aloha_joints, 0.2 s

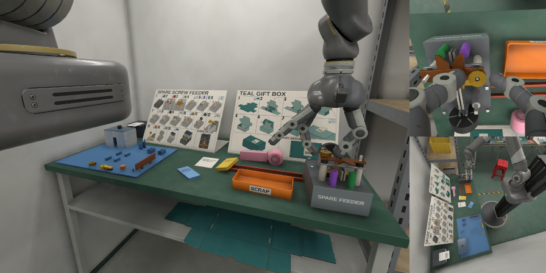R joints 65 48 29 97 -45 51 -121, 481 -392 954, 0 0 -100, 3 100 0, 31, tips 0 -28 176, 30 124 157, 0 26 178, -30 122 159. Torso joints 871. Base. Camera -99 -325 1130, 87 40 -27, 42 -91 -1
[1.129, 0.830, 0.512, 1.697, -0.783, 0.885, -2.120, 0.20, 0.000, -0.028, 0.176, 0.030, 0.124, 0.157, 0.000, 0.026, 0.178, -0.030, 0.122, 0.159, 0.871, 0.000, 0.000, 0.000]

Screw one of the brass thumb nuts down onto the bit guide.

[1.221, 0.877, 0.644, 1.697, -0.939, 0.941, -2.496, 0.20, 0.000, -0.028, 0.176, 0.030, 0.124, 0.157, 0.000, 0.026, 0.178, -0.030, 0.126, 0.156, 0.871, 0.000, 0.000, 0.000]
